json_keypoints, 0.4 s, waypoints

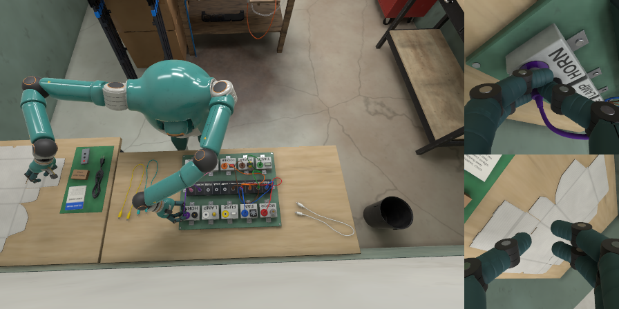R 377 -583 1017, 22 -61 -76, 68 -46 57, 18, tips 0 -18 146, 12 17 147, -12 17 147. L 537 30 888, 11 53 -84, -80 55 24, 0, tips 0 5 143, 12 2 143, -12 -15 147. Base. Camera 678 262 1951, -38 0 -93, 2 100 -1
{"right": {"points": [349.6, -510.0, 1107.8, 363.5, -574.2, 1005.6, 389.6, -592.0, 1027.6], "thumb": [0.0, -18.5, 145.6], "index": [11.5, 16.8, 147.0], "middle": [-11.5, 17.3, 146.9]}, "left": {"points": [524.4, -33.2, 988.7, 529.2, 35.5, 889.9, 545.2, 24.5, 885.1], "thumb": [0.0, 5.0, 142.5], "index": [11.5, 2.4, 143.0], "middle": [-11.5, -14.8, 147.3]}, "base": [0.0, 0.0, 0.000]}

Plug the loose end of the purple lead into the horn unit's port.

{"right": {"points": [350.1, -510.0, 1107.7, 363.8, -574.2, 1005.4, 390.2, -592.1, 1027.5], "thumb": [0.0, -18.1, 145.5], "index": [11.5, 17.1, 147.1], "middle": [-11.5, 17.6, 147.0]}, "left": {"points": [524.7, -32.9, 977.3, 528.6, 35.3, 878.2, 544.6, 24.4, 873.3], "thumb": [0.0, -19.3, 126.6], "index": [11.5, 18.1, 133.0], "middle": [-11.5, 14.2, 133.4]}, "base": [0.0, 0.1, 0.000]}
